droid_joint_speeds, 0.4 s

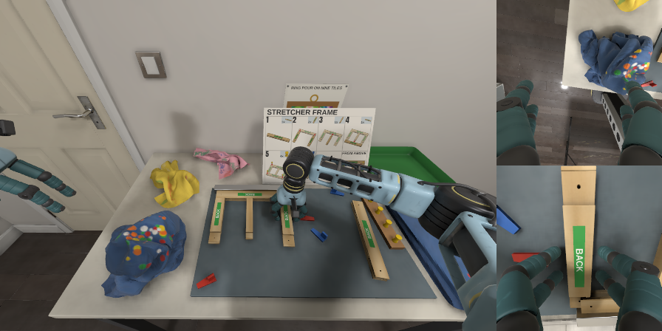R joints 70 48 -80 103 76 -88 -24, 464 -188 832, -1 0 -100, 20 98 0, 45, tips 18 -31 131, 19 31 131, -19 30 131, -19 -31 131. L joints 118 77 -91 107 -76 113 -58, 399 372 1082, 0 0 -100, 0 -100 0, 112, tips 19 66 131, 19 -66 131, -19 -66 131, -19 66 131. Torso joints 649. Base. Camera 137 -11 1357, 74 -11 -66, -14 -99 0

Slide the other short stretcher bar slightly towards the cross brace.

[-0.01, 0.00, -0.01, -0.01, -0.01, 0.01, 0.00, 0.61, 0.000, 0.007, 0.000, 0.000, -0.005, 0.000, 0.000, -0.008, 0.000, 0.000, 0.007, 0.000, 0.00, 0.00, 0.00, 0.00, 0.00, 0.00, 0.00, 0.00, 0.000, 0.000, 0.000, 0.000, 0.000, 0.000, 0.000, 0.000, 0.000, 0.000, 0.000, 0.000, 0.000, 0.000, 0.000, 0.000]
